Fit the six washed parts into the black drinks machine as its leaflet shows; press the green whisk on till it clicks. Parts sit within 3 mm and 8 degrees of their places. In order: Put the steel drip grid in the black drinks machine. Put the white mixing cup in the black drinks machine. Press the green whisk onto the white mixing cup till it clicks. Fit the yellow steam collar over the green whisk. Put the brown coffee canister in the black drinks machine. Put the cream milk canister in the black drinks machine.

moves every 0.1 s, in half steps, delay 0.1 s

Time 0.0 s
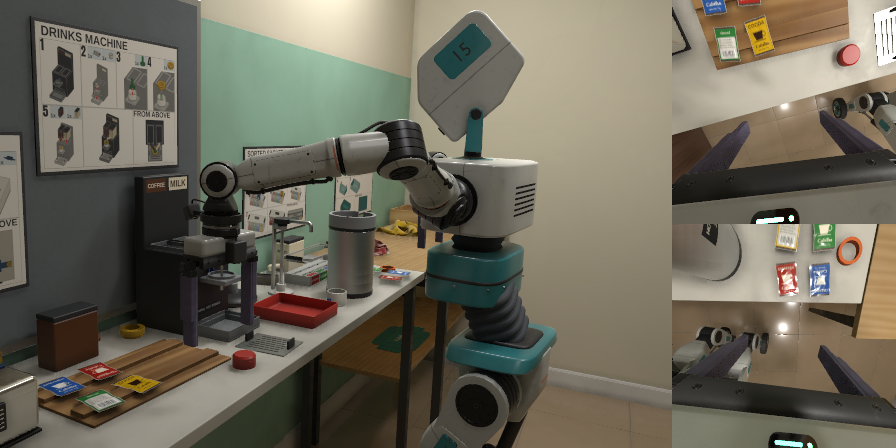C509 R579587722500600500554500584128e651534737 L451587499500600500554500584128e525504499

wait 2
L501502503500504500500
L501504503501508498500
L502506505503514499500
L502508508503520499500
L503510511504526497500
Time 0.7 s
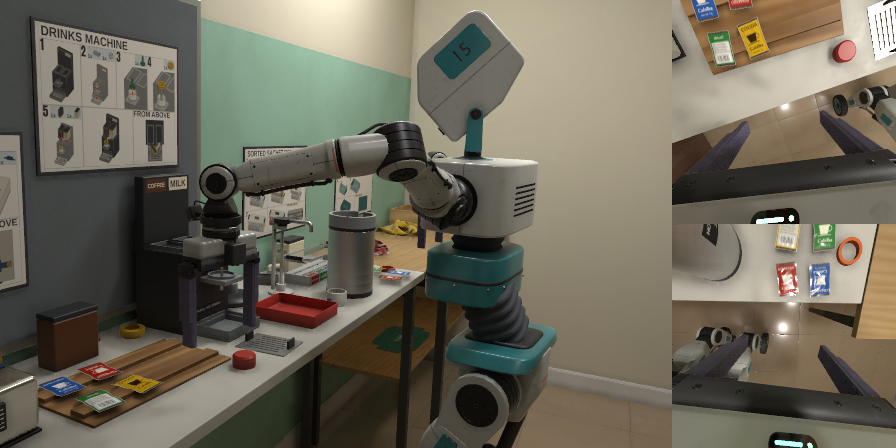C509 R579587722500600500554500584128e651534737 L451587499501600501560499580128e525505499

L504512514506530497500
L502514517506534497500e497522494
L504516518505540498500e496528491
L504518521507546499500
L502518524510552499500
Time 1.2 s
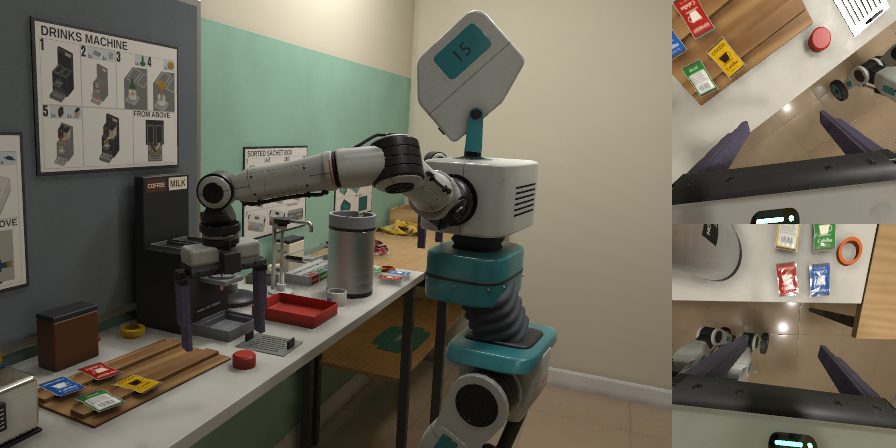C509 R579587722500600500554500584128e651534737 L452592504504600506584493554128e524510497

L502518529510556499500e490528497
L501518531511558501500e491530495
L502518533511562501500e490530497
L502518538512568502500e487530499
L501518539514570503500e483530502
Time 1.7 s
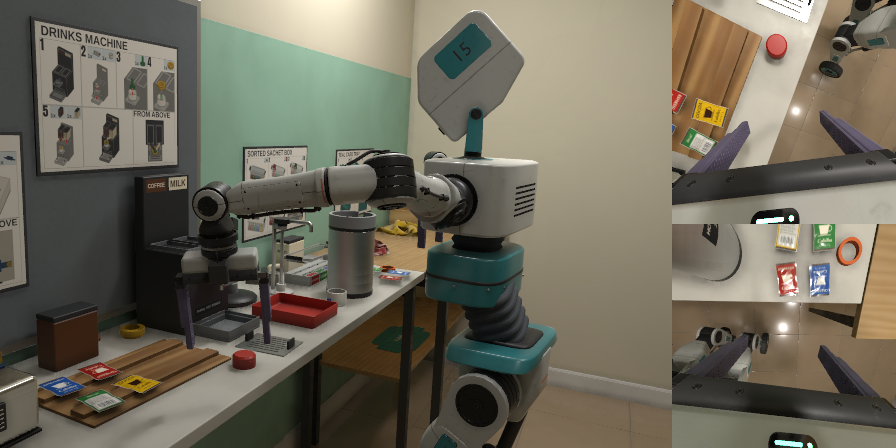C509 R579587722500600500554500584128e651534737 L453596513509599512600491498128e521517496

L500514541514572503500e482530504
L499512543515576506500e481528505
L498512545517578507500e480528507
L497510546517578507500e482528508
L497506546517578510500e480528507
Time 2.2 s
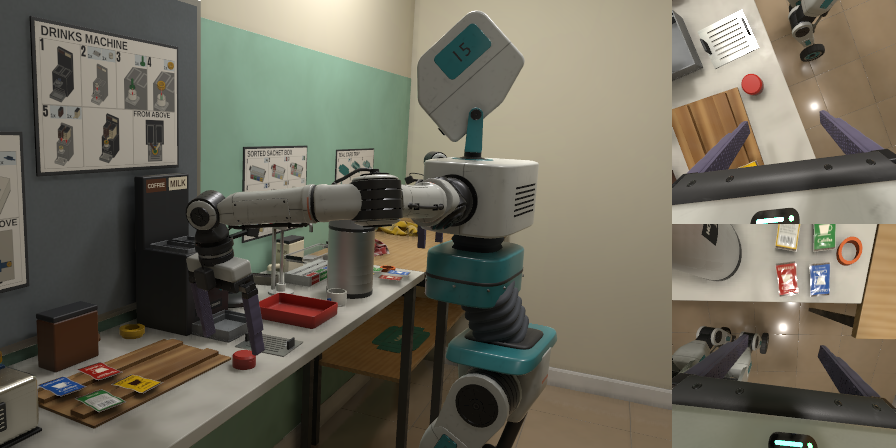C509 R579587722500600500554500584128e651535737 L453600525516597518573501431128e516525498

L497504546517580510500
L496502548519580511500
L496500548519580511500
L493496546518578512500
L494496544516576511500
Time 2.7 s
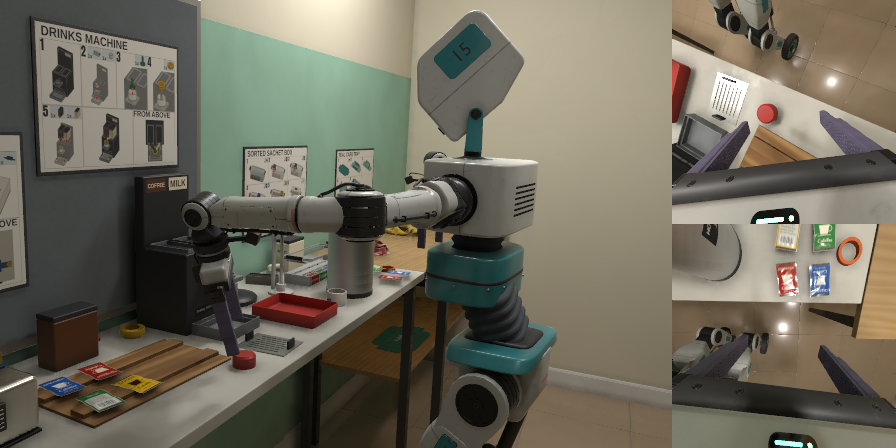C509 R579587722500600500554500584128e651534737 L452601537521596521511519402128e510532501

L494494544516574511500
L494492543516572511500
L495490541516570511500e480508516
L495488538515566511500e479504518
L494486536515562511500e480506519
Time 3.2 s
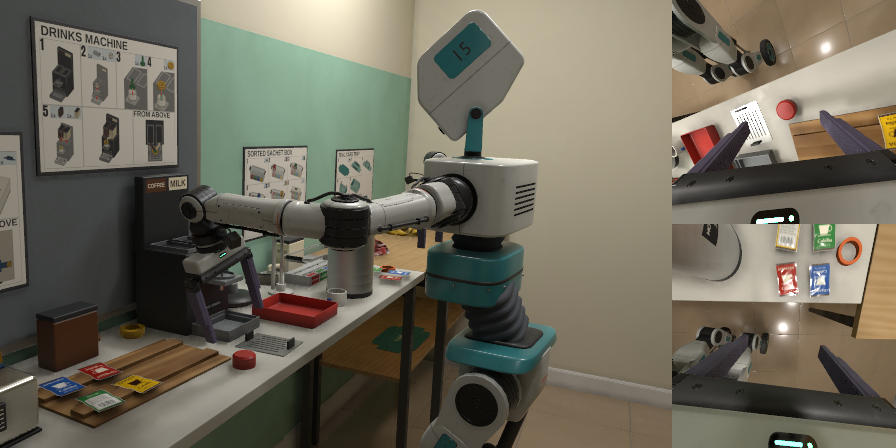C509 R579586722500600500554500584128e651534737 L450598550524595519437531428128e503537506

L496488532513558510500e485504515
L497488530511554509500
L496488528511548509500
L496490523510542508500
L495490520508538507500
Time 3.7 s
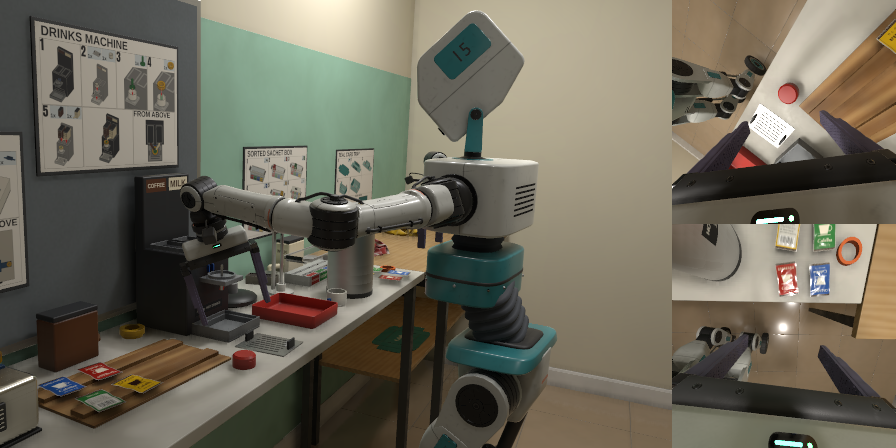C509 R579587722500600500554500584128e651535737 L449595558525595517408529474128e498538511

L497490517506532506500
L498492515504526505500
L499494511504522505500
L498496508503514502500e495494504
L500498504502508501500
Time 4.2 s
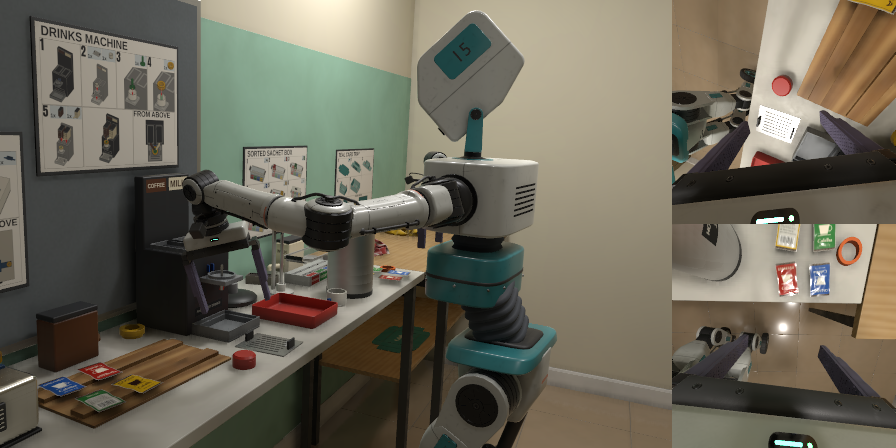C509 R579587722500600500554500584128e651535737 L448593562525596515403525501128e496539514

L499498502
hold
hold
R491498483 L509508509494506506500
R481494464 L518516521488512514500
R468490443 L528522532480518519500
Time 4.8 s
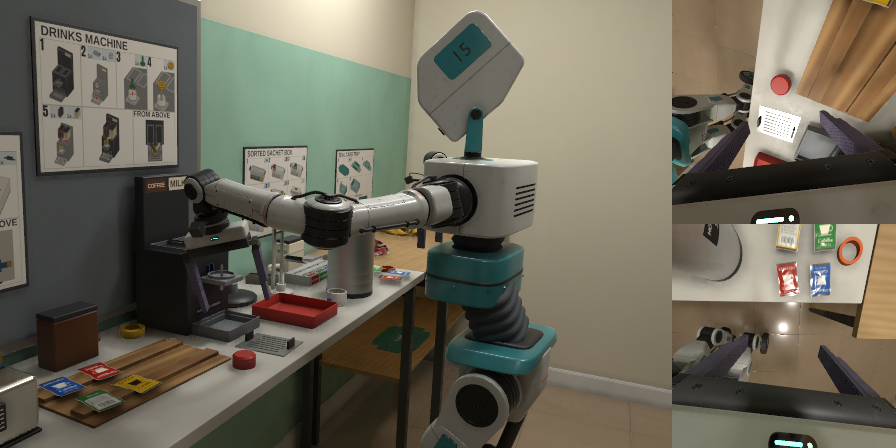C509 R579587721500600500555500584128e649535738 L448593563525596514403524504128e495538514

R455488425 L535526540476524523500
R448486412 L539530545472528526500
R447486406e379494515 L539530545470528525500
R447486406e381468504 L537528544469528522500
R448484409 L535524540470526517500
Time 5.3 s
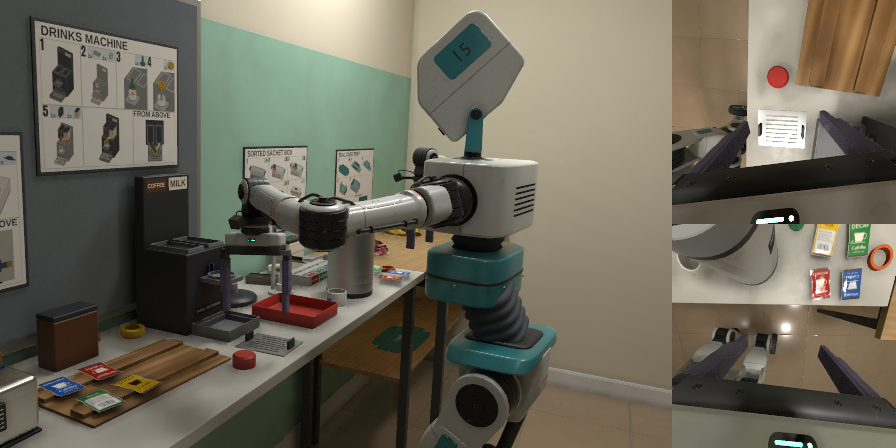C509 R566583699500600501554499584128e622537743 L458600574501599486403504524128e493540518

R451486415 L526518531477518512500
R457490426e417452481 L516512520485510506500
R470492447e448450482 L509506509494506503500
R482492467
R491496483
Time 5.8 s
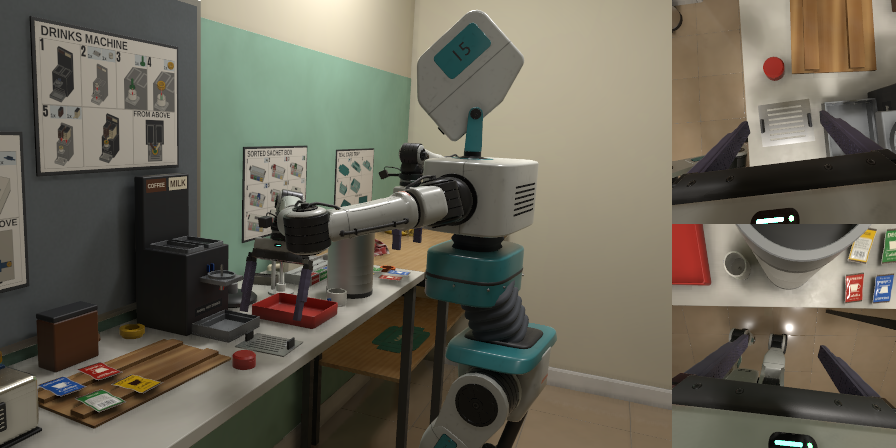C509 R554580679501600501555499584128e595527739 L464605582487594469408500538128e487545529

hold
hold
hold
L500520500
L499542502
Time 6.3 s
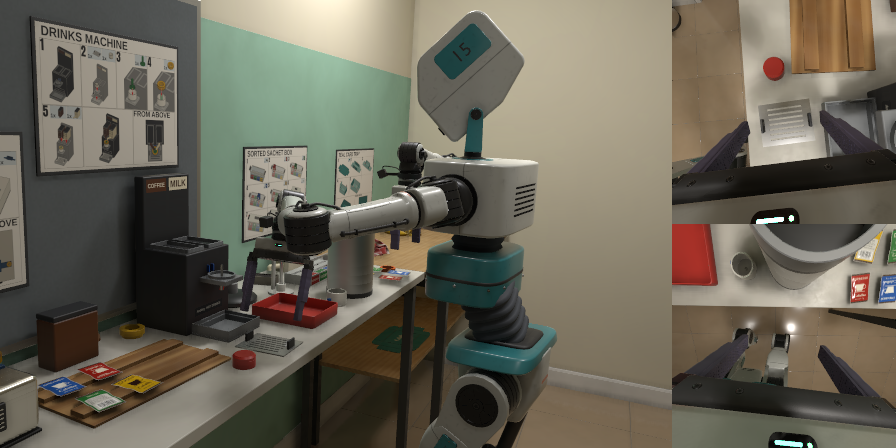C509 R553579676500600500555500584128e593527738 L464605582486594469408499539128e487545529

L499550502
L499548502
L500544500
L500534500
L500518500
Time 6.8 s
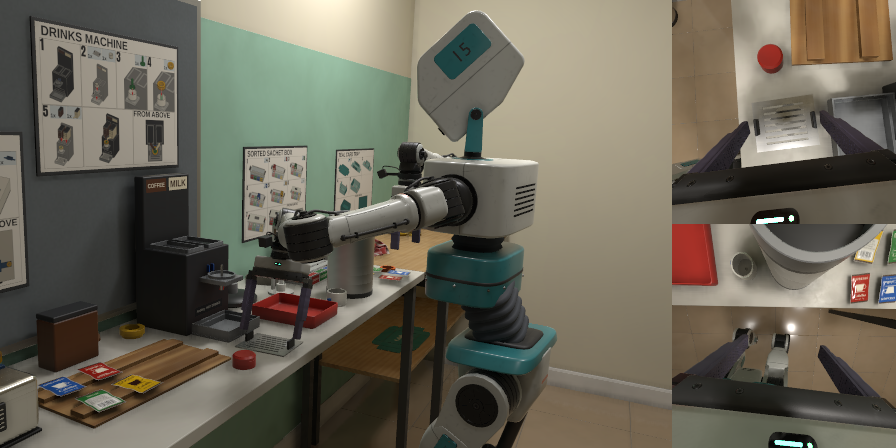C509 R553579676500600500554500584128e593527738 L464617582486594469408500539128e487549529

hold
hold
L500500500500500500460
L500500500498500499460
L500500500498500499460
hold
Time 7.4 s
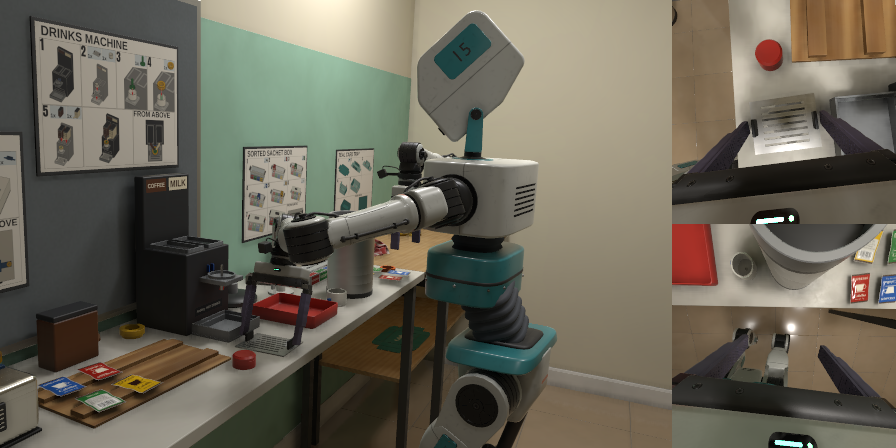C509 R553579676500600500554500584128e593527738 L464620582487594468408500539126e487549530

L500500500502500501460
L500500500502500501490
L500496500501502498490
L501472503501506498490
L502446505503514499500
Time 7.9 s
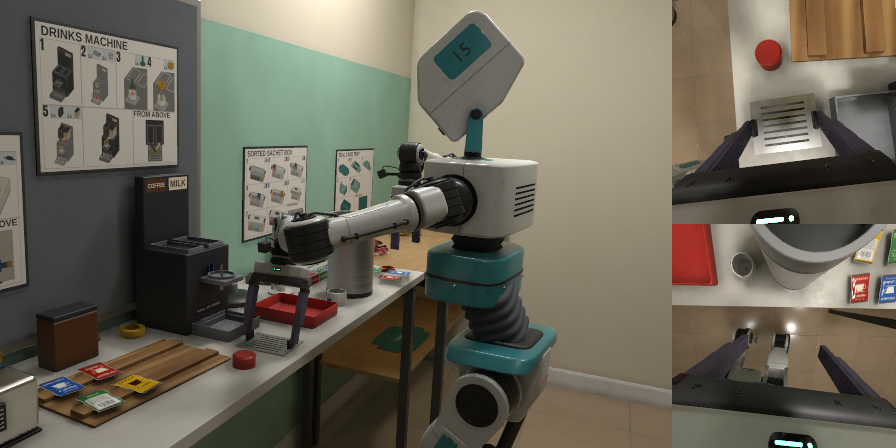C509 R553579676500600500554500584128e593527738 L464619582487594469408501540115e487549530

L503442511505536496500
L502450517507556492500
L489458524508564493500
L473466528508566498500
L464476528504568500500
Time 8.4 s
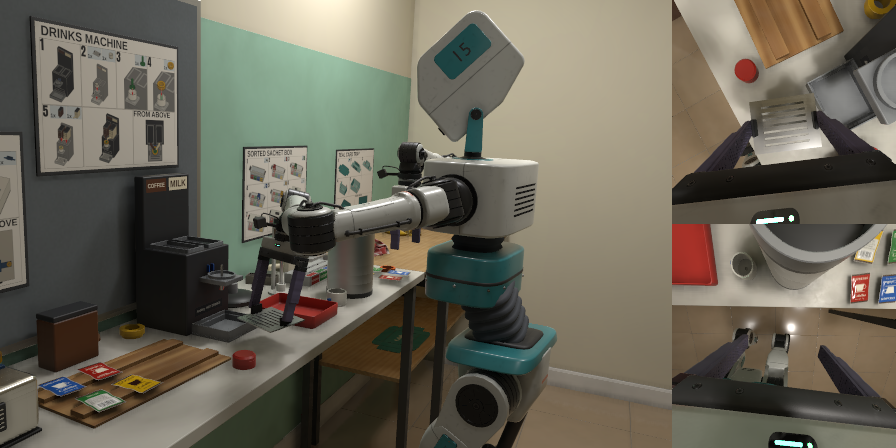C509 R553579676500600500554500584128e593527738 L463605587480596482435500576115e489544525

L459486525503568502500
L465500517504566505500
L475508511502566508500
L485508510500566512500
L490504513499566513500
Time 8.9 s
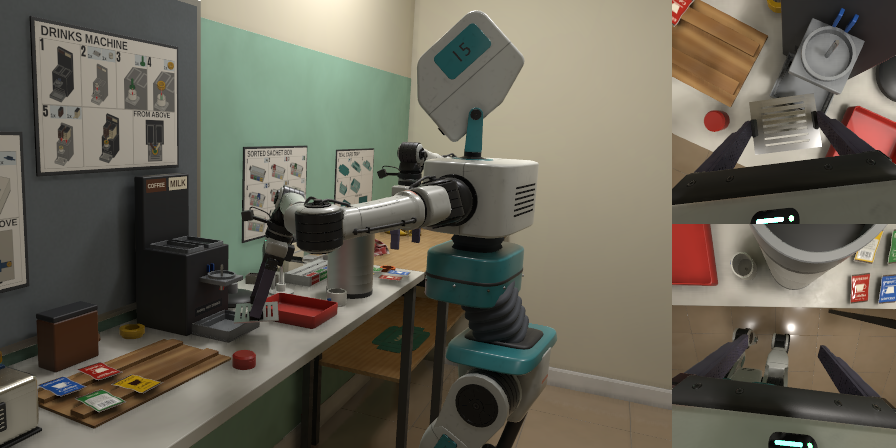C509 R553579676500600500554500584128e593527738 L454603592470595502495496600115e492541519

L484500521498564515500
L472498530498558515500
L448504535499536511500e487498516
L430510539500516504500e470510541
L432510535e469512542
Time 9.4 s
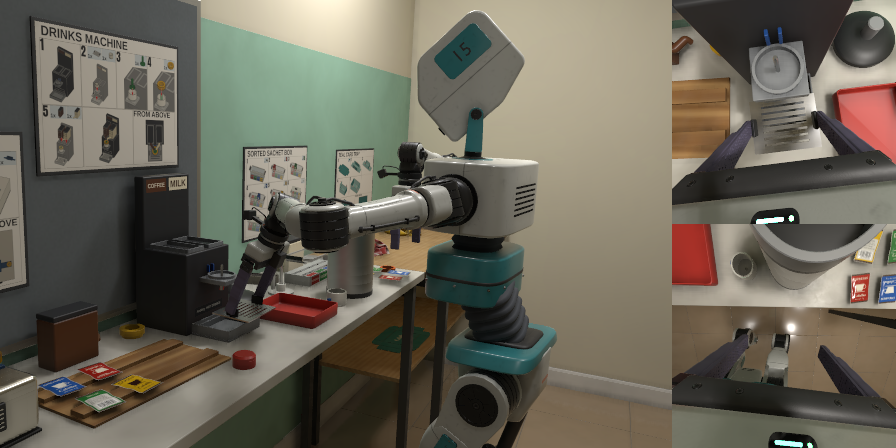C509 R553579676500600500554500584128e593527738 L444604600464592517542500591115e494540516

L447508525e478512536
L470500513e487508523
Le497500505
L500500500
hold
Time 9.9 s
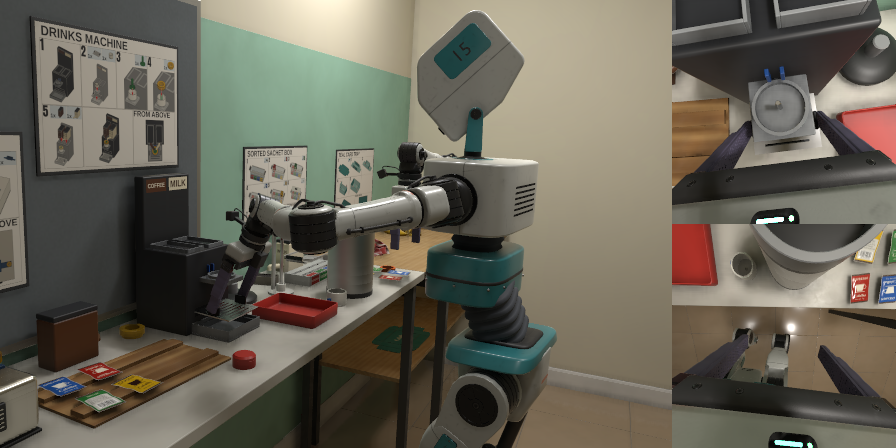C509 R553579676500600500554500584128e593527738 L435606604464592517543500590115e489543524

L500500500
L496504503
L494508506
L495512504
L499514502
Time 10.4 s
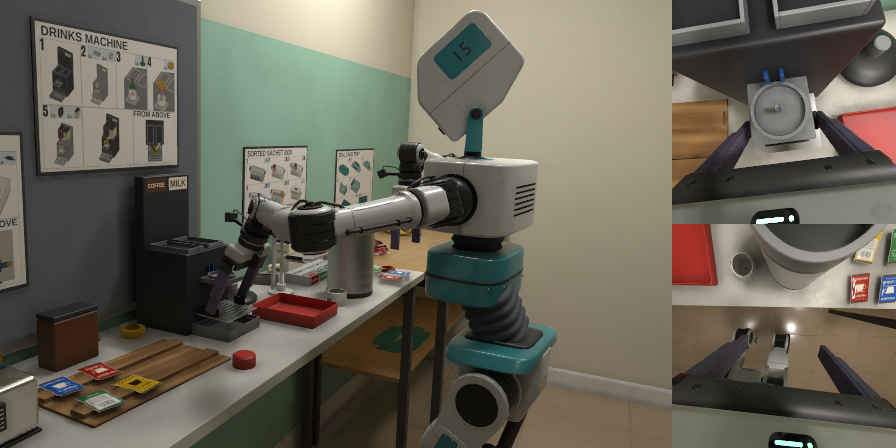C509 R553579676500600500554500584128e593527738 L434607605464592517543500590115e489543524

L502518501
L503522499
L503522499
L502518497
L501512498499500497500
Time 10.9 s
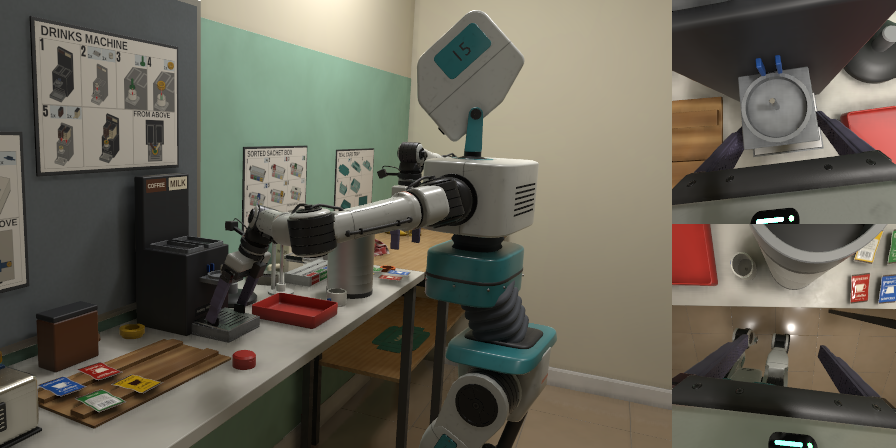C509 R553579676500600500554500584128e593527738 L434613605464592517543500590115e489545525

L500508500497500494500
L499506502497500494500
L499506502498500495500
L499504502499500497500
hold
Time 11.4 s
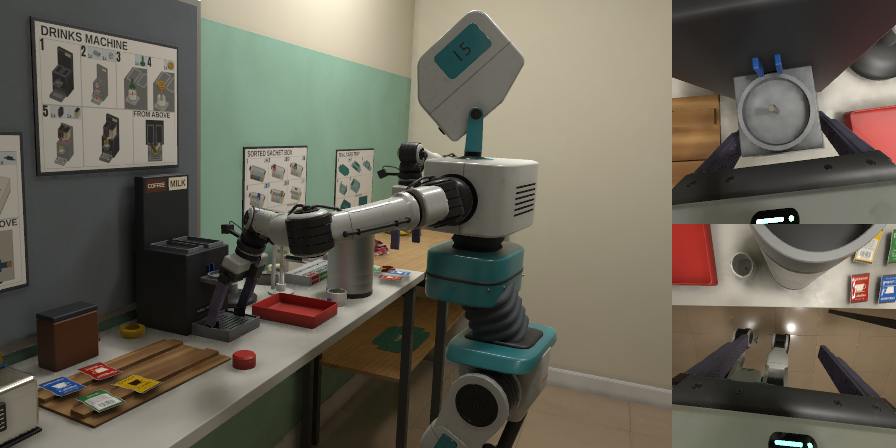C509 R553579676500600500554500584128e593526738 L434615605469594514543500590115e488545527

L500502500
hold
L500502500500500500515
hold
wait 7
L517478491
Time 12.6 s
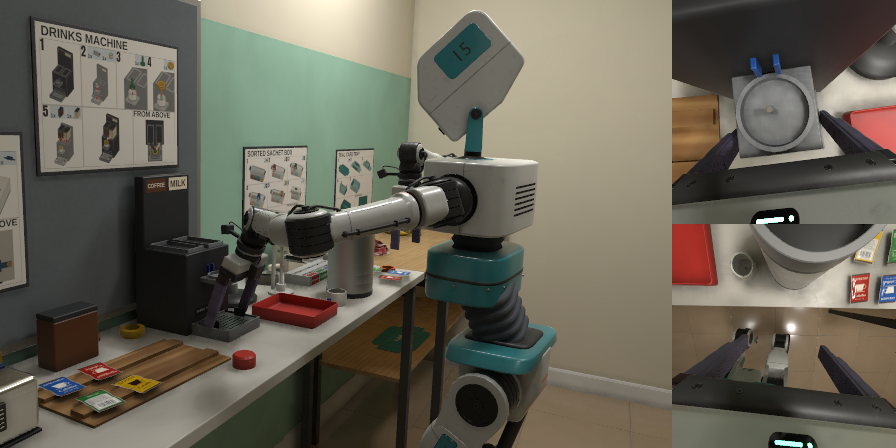C509 R553579676500600500554500584128e593527738 L434615605469594515543500590128e488546527

L538456485499500497500
L565448486495500488500
L583452491491500479500
L575464496489500478500
L557478497492500482500
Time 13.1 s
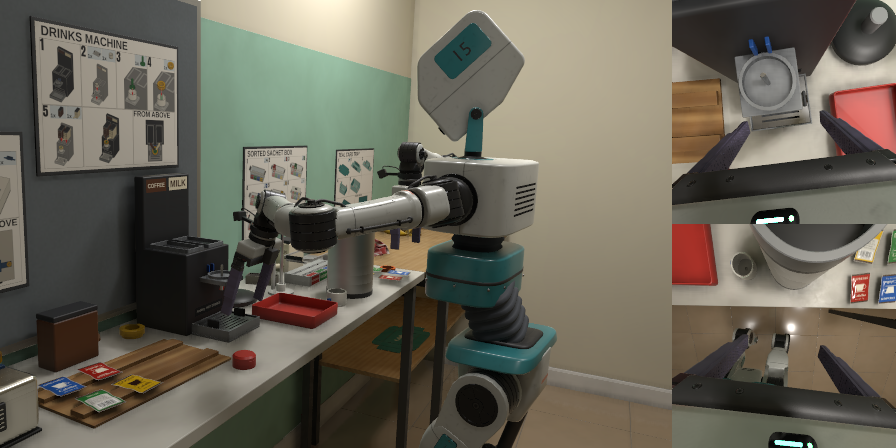C509 R553579676500600500554500584128e593527738 L447605602476596512543500590128e489542524

L532490500495500488500
L511496501
hold
hold
hold
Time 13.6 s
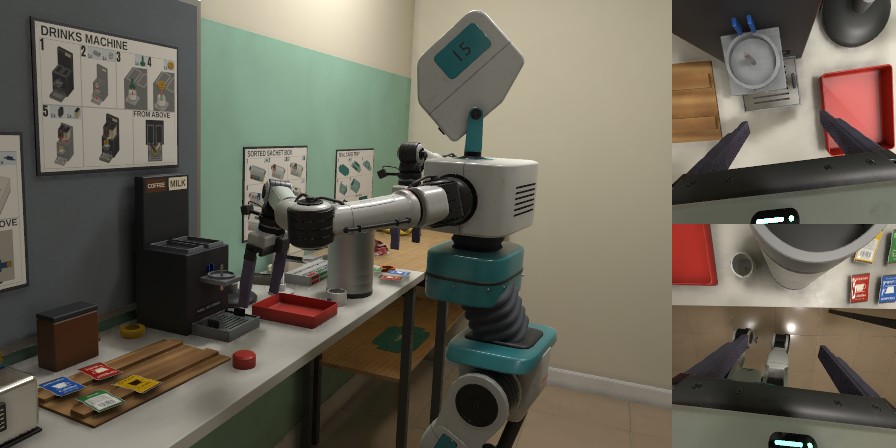C509 R553579676500600500554500584128e593527738 L455601602484598508543500590128e488541525

B500500504
B500500512
B500500522
L499500497 B500500530
B500500538
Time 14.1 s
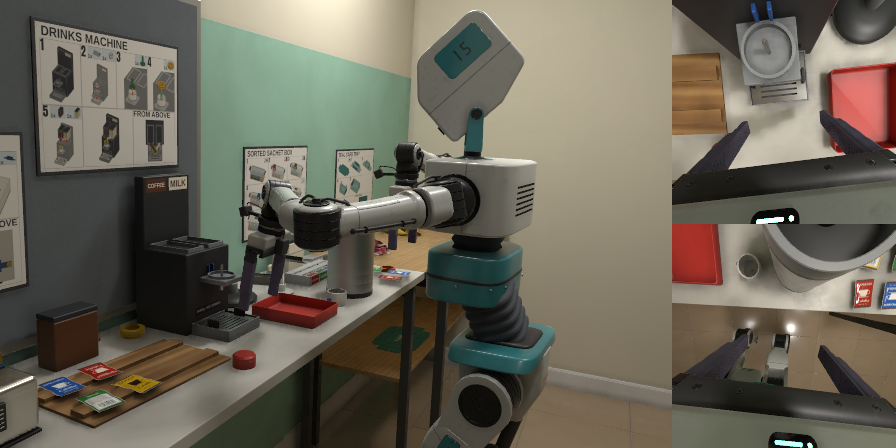C509 R550579674500600500550500586128e588527738 L456601595484599507538500592128e491541522

R498500499 B500500546
B500500553
L501502498 B500500558
B500500564
B500500569
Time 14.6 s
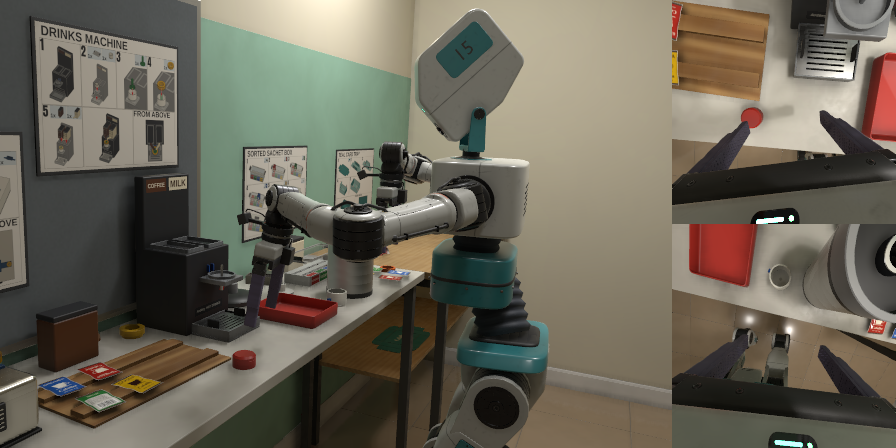C509 R537579663500600500532500595128e564527733 L461601567483598504519500598128e509541503

B500500573
B500500576
L501500498 B500500578
B500500579
B500500579
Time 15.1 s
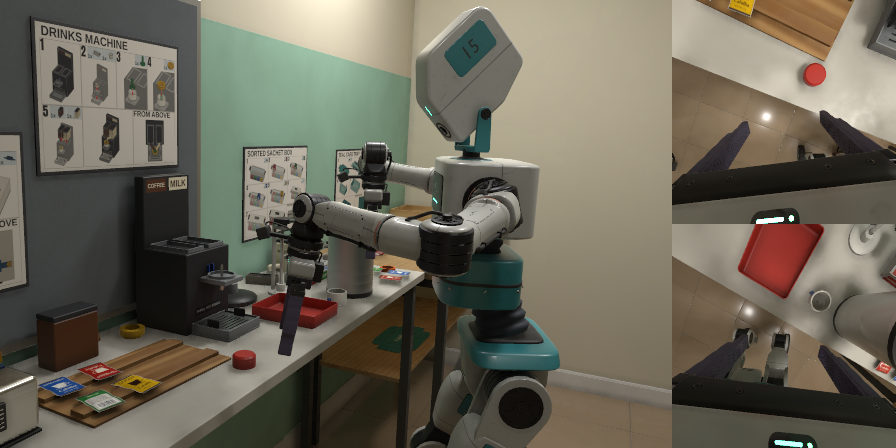C509 R524579643500600500503500600128e530527719 L479601529483598498490500600128e543541482

B500500579
B500500577
B500500574
B500500570
B500500565
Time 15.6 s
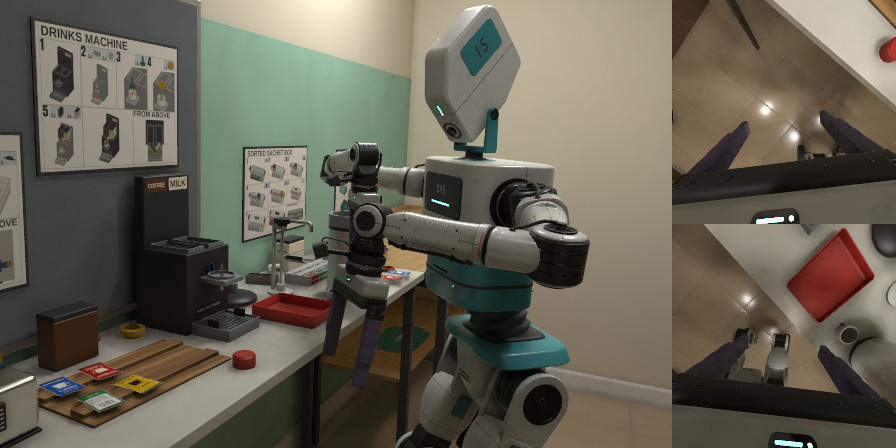C509 R517579620500600500474500596128e500527693 L508601497484598494461500592128e584541471

B500500560
B500500554
L497498501 B500500547
B500500539
B500500531
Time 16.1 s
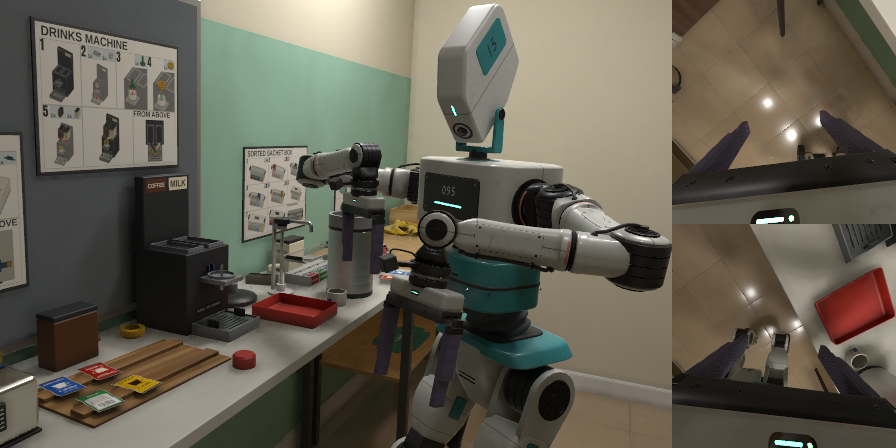C509 R517579602500600500454500589128e483527669 L533601481486598490443500582128e614541471

B500500523
L499500502 B500500515
R499500502
B506500501
B518500500
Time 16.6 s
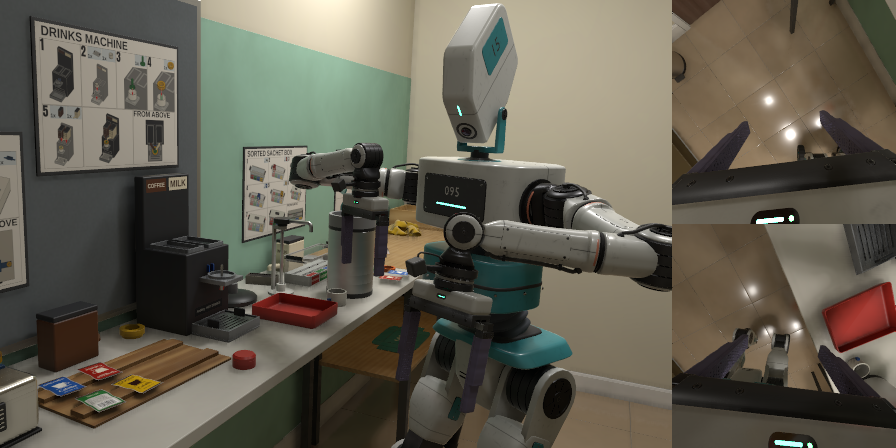C509 R517579597500600500448500586128e479527660 L541601477486598489437500578128e625541473

L497502498 B532500500
B544500500
R498502499 B552500500
B557500501
B560500501
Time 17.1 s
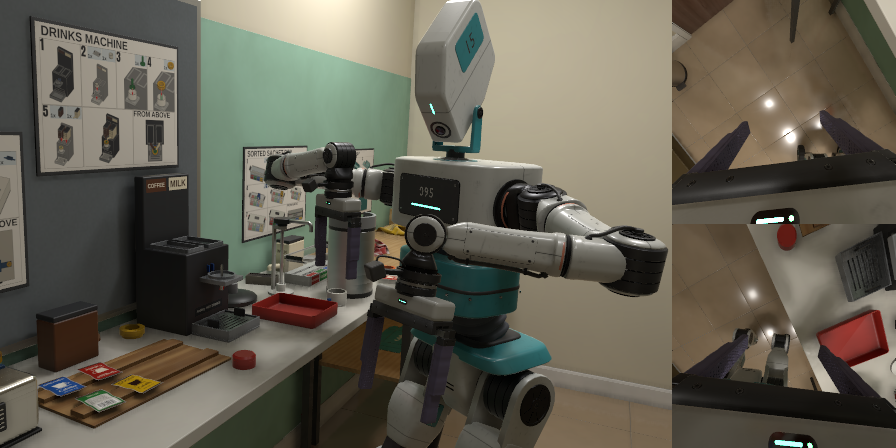C509 R501579588500600500449500586128e463527651 L525601467486598489438500578128e608541463

B559500500
B554500500
B546500500
B536500500
B524500500
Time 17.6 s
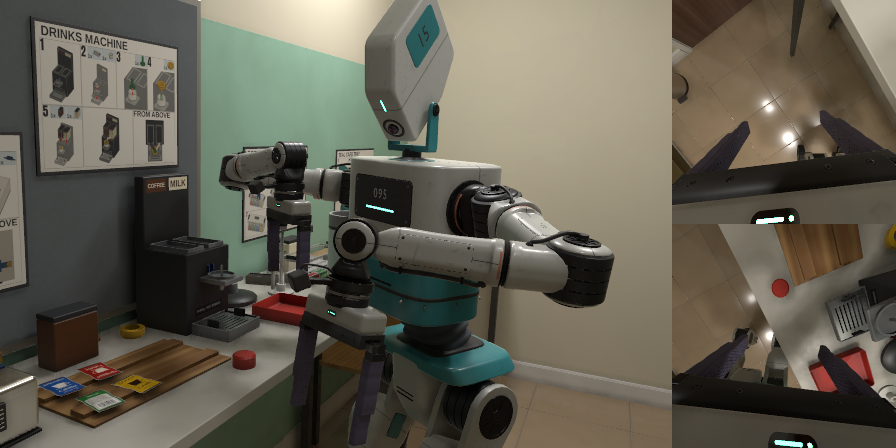C509 R472579570500600500448500586128e436527635 L496601450487599489437500578128e582541447

B511500500
B501500496
B498500488
B499500478
L497502501 B501500469
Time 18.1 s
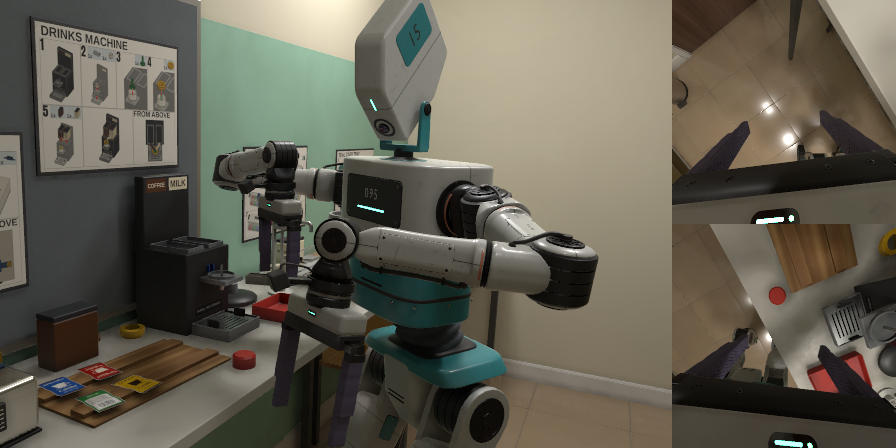C509 R469579571500600500451500587128e432527633 L490601450486598490439500580128e574541444

L497502501 B501500460
R499500502 B500500451
B500500443
L499500502 B501500437
B501500432
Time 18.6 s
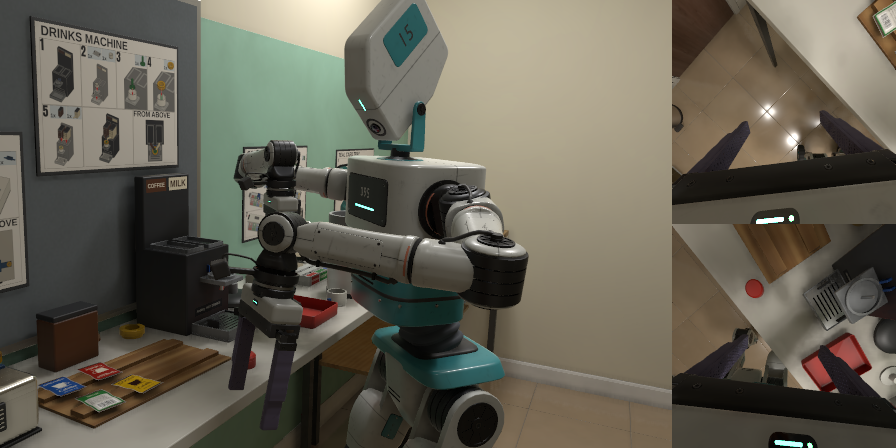C509 R469579586500600500467500595128e443527652 L467601463485599492455500589128e551541442

B500500428
R502500501 L500498500 B500500425
B500500422
B500500421
B500500422
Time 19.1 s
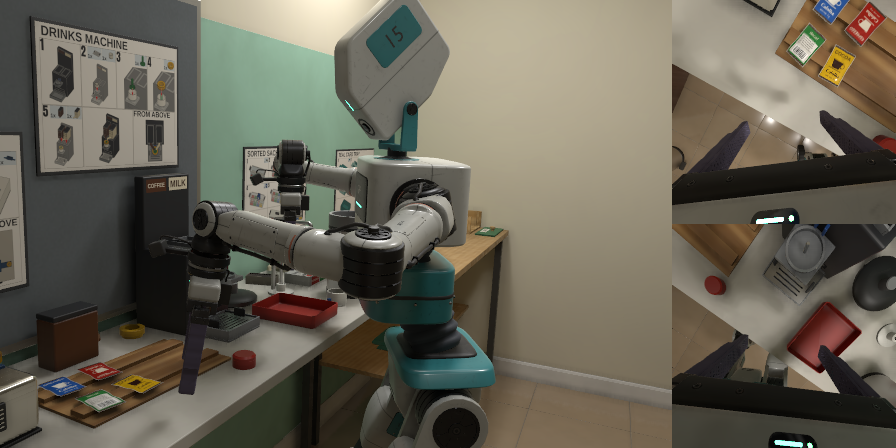C509 R474579609500600500496500600128e467527680 L436601492483599497483500598128e512541447

B500500425
B500500428
B500500432
B500500437
B500500444
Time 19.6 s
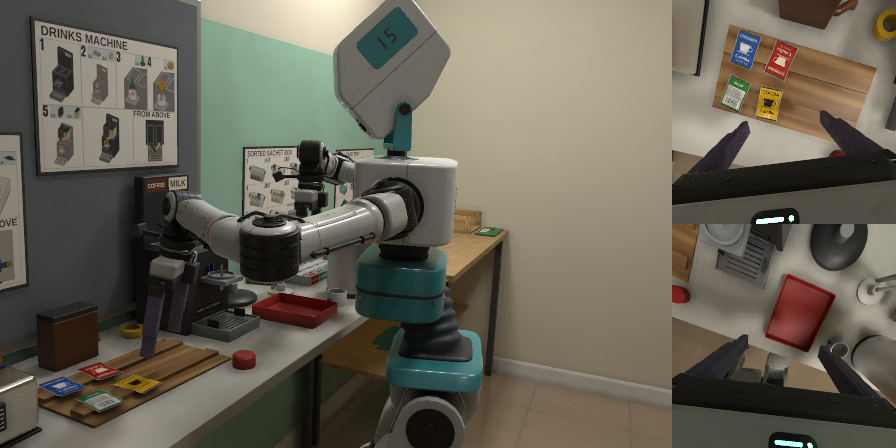C509 R484579627500600500521500598128e499527699 L418601524483599501508500600128e475541463

B500500451
L501500498 B500500459
B500500468
B500500478
B500500488
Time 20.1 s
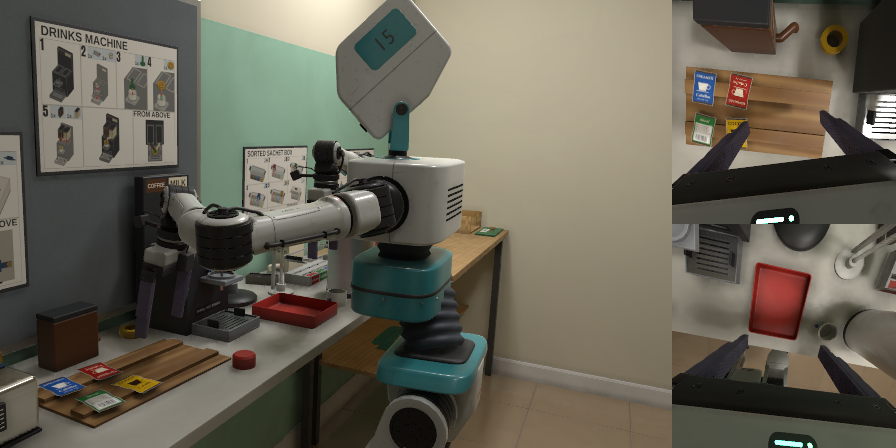C509 R494579639500600500539500592128e522527706 L410601549483599505527500596128e456541478

R498500499 L499500497
hold
hold
hold
R501500503500518500460
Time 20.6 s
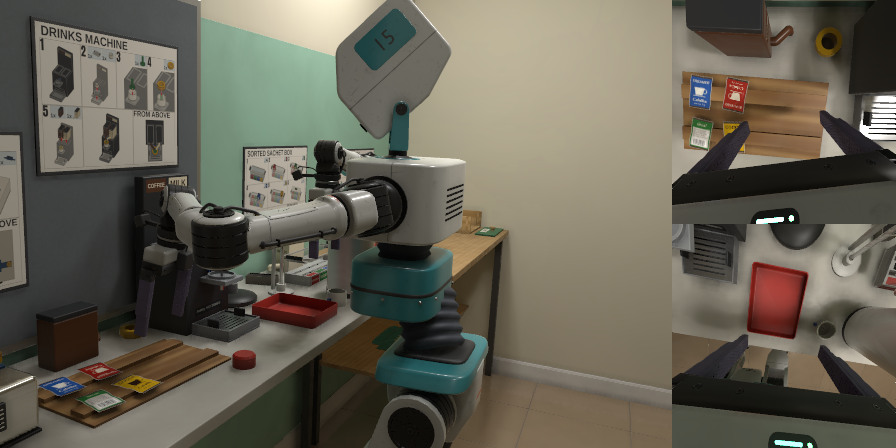C509 R494579639500600500540500591128e524527707 L409601550483598505528500596128e454541480

R504502505500536500460
R508510514500552500460
R510520526500564500500
R514532540500568500500
R516542553500566500473
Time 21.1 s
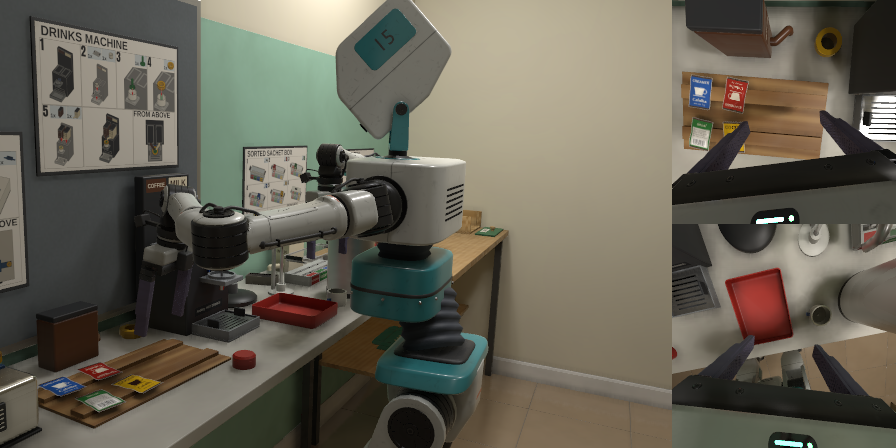C509 R496582644500600500576500565096e528527709 L409601551483598505528500596128e454541480

R520550559500566500500
R521552560500568500500
R524550555500568500500e579514519
R524546548500568500500
R519538540502568501500
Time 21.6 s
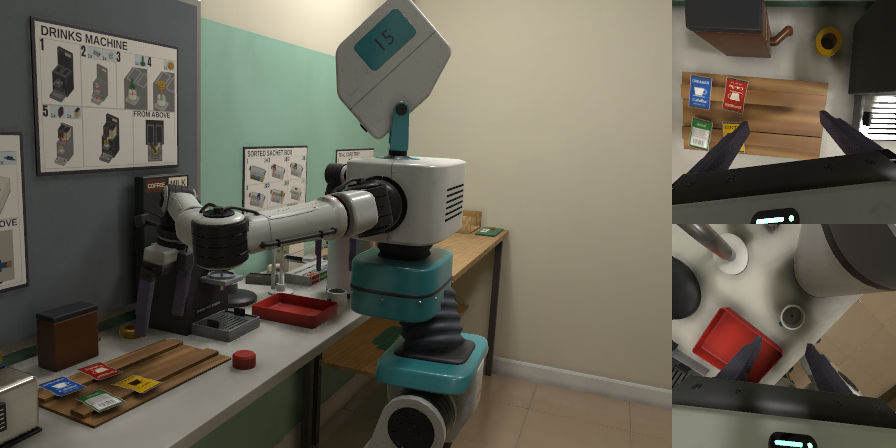C509 R502596659500600500600500504080e549533716 L409601551484599505528500596128e454541480

R515532536502568501500
R507524529500566500500
R502516526500564500500
R497508521500552500500
R494504515502536501500
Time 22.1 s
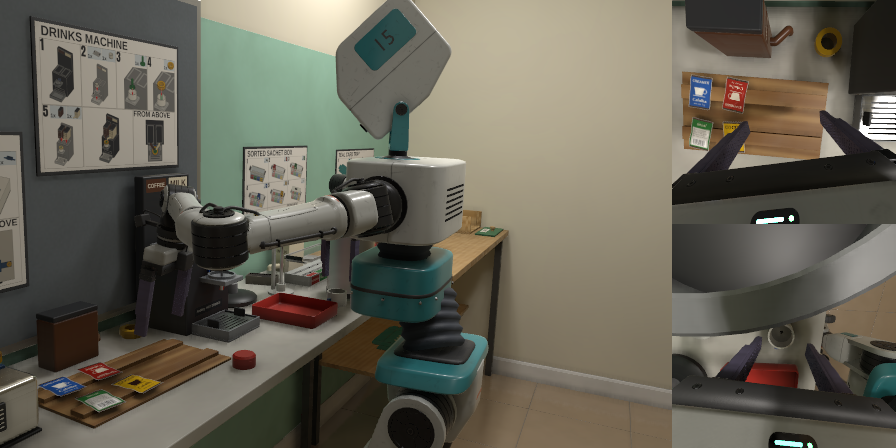C509 R505603668500600500583500444080e561536717 L409601551483598505528500596128e454541480

R496502507502518501500
R499500502500506500500
R500500500
hold
R500504500
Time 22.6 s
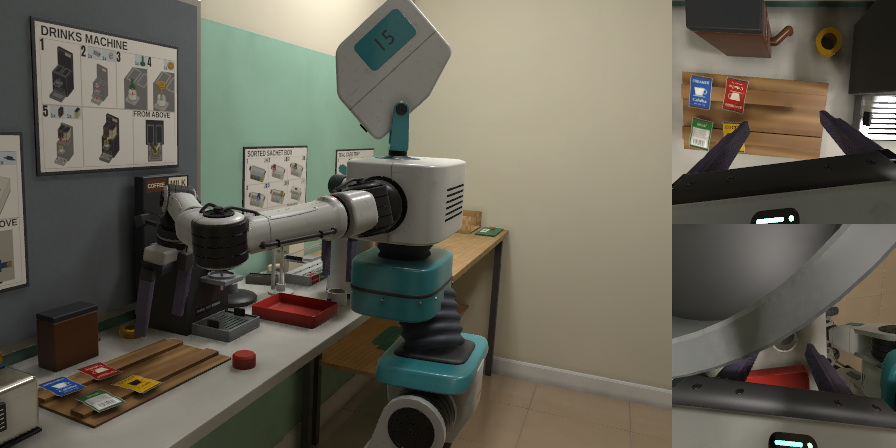C509 R504604669500600500575500434080e562537717 L409601551483598505528500596128e454541480

R500520500500500500500
R501540498500502500500
R500550500
R500550500500502500500
R500542500
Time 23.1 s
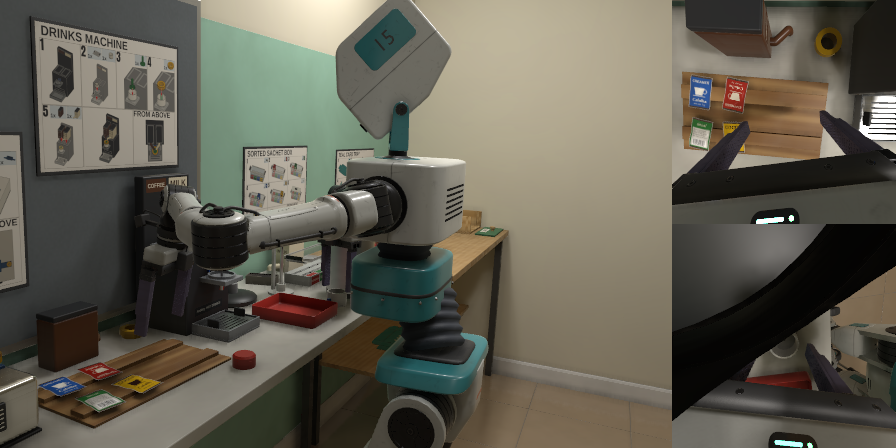C509 R504613669500600500574500433080e562539717 L409601551483598505528500596128e454541480

R500534500e500506500
R498518499e497496501
Re499496502
R500500500
hold
